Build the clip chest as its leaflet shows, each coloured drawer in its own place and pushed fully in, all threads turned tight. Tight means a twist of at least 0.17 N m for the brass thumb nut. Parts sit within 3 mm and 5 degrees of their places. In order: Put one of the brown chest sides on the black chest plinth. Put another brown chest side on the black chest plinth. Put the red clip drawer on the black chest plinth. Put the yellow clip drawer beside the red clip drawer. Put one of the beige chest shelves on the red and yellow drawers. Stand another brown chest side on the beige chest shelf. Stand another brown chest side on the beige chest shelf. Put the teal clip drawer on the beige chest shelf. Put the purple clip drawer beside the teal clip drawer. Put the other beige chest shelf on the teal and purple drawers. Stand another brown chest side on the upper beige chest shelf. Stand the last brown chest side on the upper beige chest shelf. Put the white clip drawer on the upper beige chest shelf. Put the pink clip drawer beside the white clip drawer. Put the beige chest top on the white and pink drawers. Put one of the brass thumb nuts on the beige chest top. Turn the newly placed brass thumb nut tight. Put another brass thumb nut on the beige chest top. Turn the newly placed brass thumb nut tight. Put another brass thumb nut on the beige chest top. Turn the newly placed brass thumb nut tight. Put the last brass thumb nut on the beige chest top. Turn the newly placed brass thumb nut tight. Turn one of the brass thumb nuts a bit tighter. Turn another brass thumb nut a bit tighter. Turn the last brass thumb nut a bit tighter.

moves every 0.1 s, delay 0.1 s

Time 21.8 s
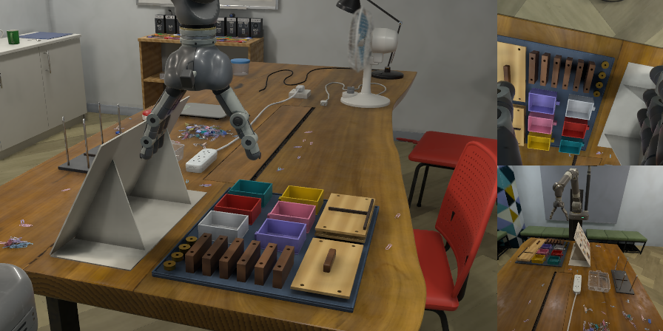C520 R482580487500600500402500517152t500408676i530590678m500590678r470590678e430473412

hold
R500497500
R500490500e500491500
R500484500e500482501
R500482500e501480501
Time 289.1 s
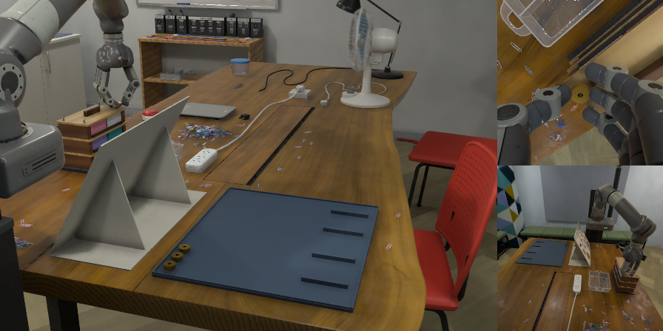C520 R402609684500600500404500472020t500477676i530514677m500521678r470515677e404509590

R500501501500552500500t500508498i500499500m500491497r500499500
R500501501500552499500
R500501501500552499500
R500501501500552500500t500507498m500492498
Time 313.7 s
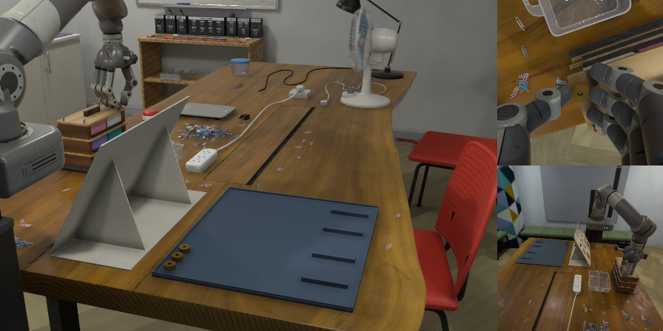C520 R402609685500600500421500439020t500478676i530520677m500521678r470520677e410512590

R500500499500549500500i500497499e480490501
R500499499500550500500t500508497i500497499m500493498r500497499
R499499500500550500500m500492498
R500499500500551500500
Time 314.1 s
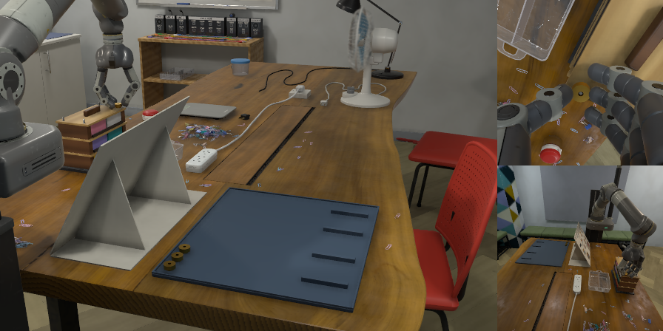C520 R402609684500600500401500510018t500479675i530517677m500521678r470517677e403509591

R499499500500551500500
R499499500501551500500
R500499500501551500500
R500500500500550500500
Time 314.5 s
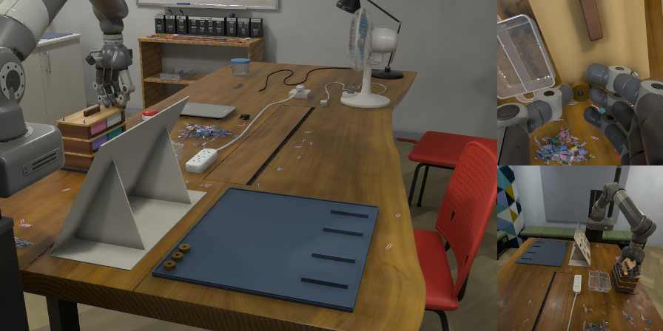C520 R402609684500600500437500578018t500479675i530516676m500521679r470516676e399507591

R500500501500550500500
R500499500500551500500
R500499500500551500500
R500500501500551500500
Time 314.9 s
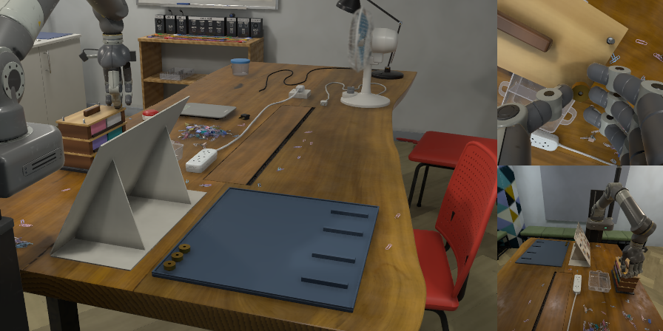C520 R402609684500600500510500599018t500479675i530516676m500521679r470516676e394507592

R500500500500552500500
R500499500500553500500
R501499500500553499500
R501500500500553499500m500492497
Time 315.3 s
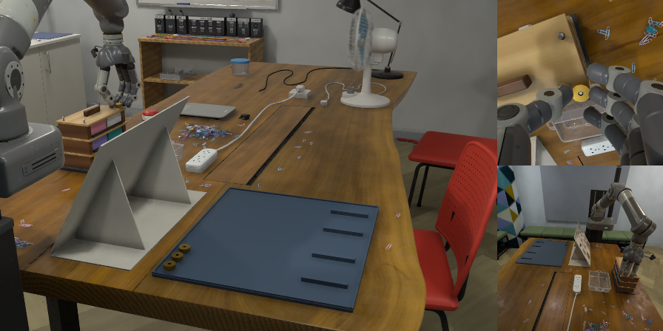C520 R401609684500600500573500569018t500479675i530516676m500521679r470516676e390507592

R501500500501553500500
R501499500501553500500
R501499500500553500500
R501500500500553500500t500508498
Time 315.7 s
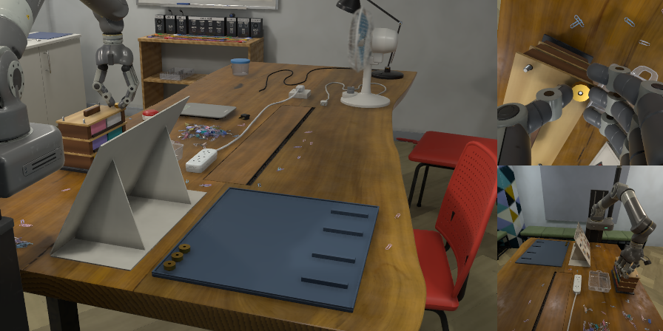C520 R401609685500600500599500484018t500479675i530516676m500521678r470516676e382508593

R501500500500553500500
R501500500500554499500
R501500500500554499500i500499500r500499500
R501500499500553500500m500491497
